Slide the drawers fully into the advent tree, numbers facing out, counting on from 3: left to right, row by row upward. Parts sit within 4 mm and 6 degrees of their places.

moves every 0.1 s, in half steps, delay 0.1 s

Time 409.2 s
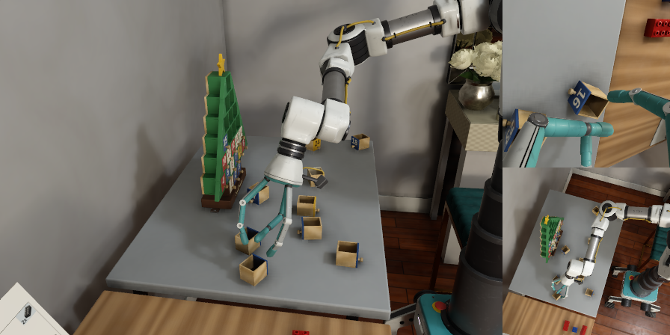C528 R497646435468587462444450434057t500530679i533519700m467519699e562564542

hold
R502524498e501508494
R500546498
R502556498
R502548498500498500500
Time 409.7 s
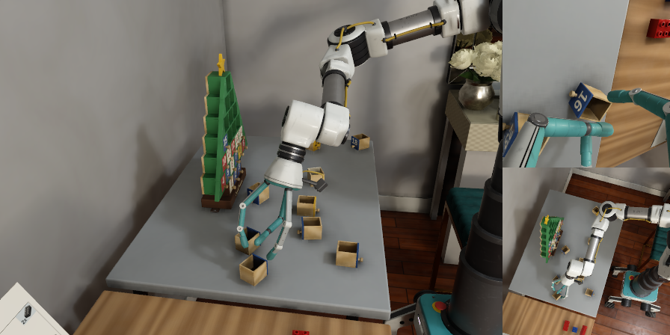C528 R497649435468587462444450434057t500530679i533519700m467519699e562565541

R502530498
hold
hold
hold
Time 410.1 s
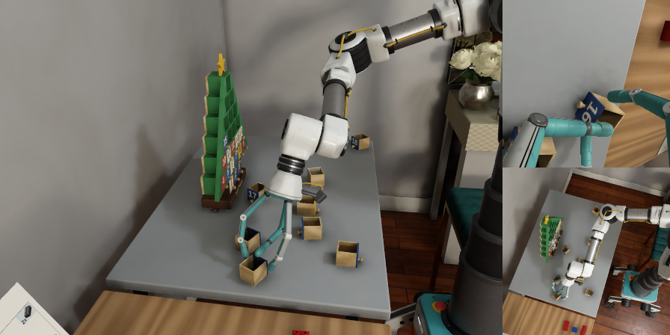C528 R497655435468587461445450433057t500530679i533519700m467519699e563568540

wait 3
Ri493496501m506497501
hold
Ri493496501m507496501
Ri492496500m507496500
